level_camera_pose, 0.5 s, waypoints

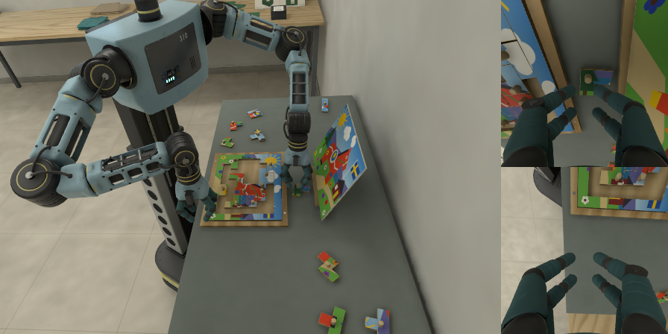R -195 685 590, 0 100 0, 100 0 0, 24, tips 18 -20 131, 19 20 131, -19 19 131, -19 -19 131. L 93 800 804, -5 98 -18, 97 0 -22, 24, tips 19 20 131, 19 -20 131, -19 -20 131, -19 20 131. Base. Camera 855, -5 67 74, 100 8 0
R451671397500600500600500500024t500500500i500500500m500500500r500500500 L523700451495598482597500478024t500500500i500500500m500500500r500500500 B500500500

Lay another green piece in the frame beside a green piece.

R451671397500600499600500500024m500500499 L525702452495598481596500473024t500501500i500499500
